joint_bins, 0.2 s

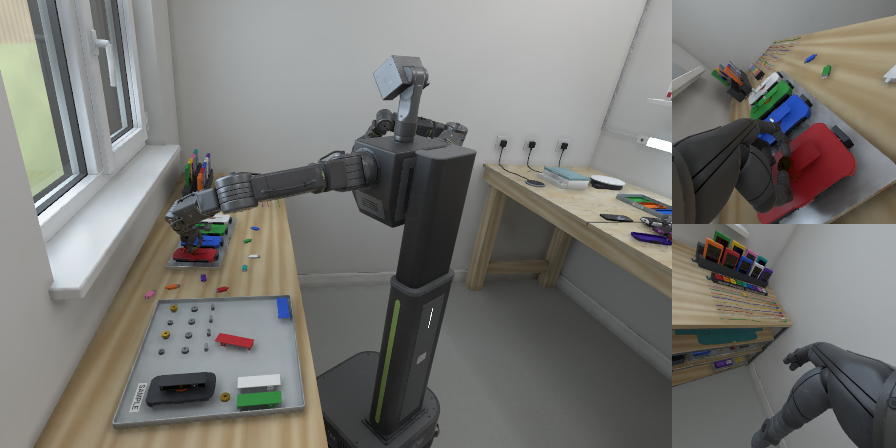R joints 102 72 -90 126 69 -75 56, 481 -266 1083, 0 -1 -100, 100 0 0, 81, tips 13 -11 103, 20 90 104, 5 89 105, -8 34 55, -18 33 50. L joints 68 79 -97 74 133 -37 -66, 476 500 845, 0 0 -100, -84 54 0, 5, tips 8 -26 90, 23 -51 92, 5 -37 63, -8 -35 56, -18 -34 51. Torso joints 738. Base. Camera -701 952 1525, 66 -62 -42, -65 -75 8

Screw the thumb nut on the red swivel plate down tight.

128 128 128 128 128 128 128 253 128 128 128 128 128 128 128 128 128 128 128 128 128 128 128 128 128 128 128 128 128 128 6 125 133 129 132 124 130 128 128 128 128 128 128 128 128 128 128 128 128 128
